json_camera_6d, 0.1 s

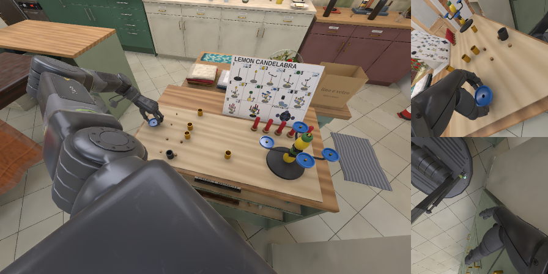R 248 626 429, -47 88 -5, 42 28 87, 96, tips 15 -12 123, 24 105 124, 6 106 125, -10 40 66, -21 39 60. L -274 -85 798, 0 60 80, -97 -19 15, 49, tips 15 -15 124, 24 -79 126, 6 -78 125, -10 -41 57, -22 -42 51. Base. Head 44 53. Camera 1453, 0 -60 -80
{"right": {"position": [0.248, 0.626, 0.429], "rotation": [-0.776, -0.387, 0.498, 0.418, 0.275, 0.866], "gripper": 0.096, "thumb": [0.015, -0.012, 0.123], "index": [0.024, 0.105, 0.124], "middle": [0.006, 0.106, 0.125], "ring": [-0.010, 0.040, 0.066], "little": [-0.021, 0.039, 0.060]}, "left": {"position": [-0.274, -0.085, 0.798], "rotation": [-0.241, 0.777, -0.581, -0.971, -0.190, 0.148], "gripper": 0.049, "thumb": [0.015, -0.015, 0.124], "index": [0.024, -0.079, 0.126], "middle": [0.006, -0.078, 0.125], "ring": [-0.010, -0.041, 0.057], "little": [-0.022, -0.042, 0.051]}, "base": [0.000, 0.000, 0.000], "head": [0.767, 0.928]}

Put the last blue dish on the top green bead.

{"right": {"position": [0.248, 0.627, 0.429], "rotation": [-0.776, -0.388, 0.497, 0.418, 0.275, 0.866], "gripper": 0.096, "thumb": [0.015, -0.012, 0.123], "index": [0.023, 0.106, 0.124], "middle": [0.006, 0.106, 0.125], "ring": [-0.010, 0.040, 0.066], "little": [-0.022, 0.039, 0.061]}, "left": {"position": [-0.253, -0.096, 0.770], "rotation": [-0.242, 0.777, -0.582, -0.970, -0.191, 0.149], "gripper": 0.033, "thumb": [0.016, -0.033, 0.121], "index": [0.023, -0.069, 0.125], "middle": [0.006, -0.069, 0.123], "ring": [-0.010, -0.043, 0.056], "little": [-0.021, -0.042, 0.051]}, "base": [0.000, 0.000, 0.000], "head": [0.766, 0.928]}
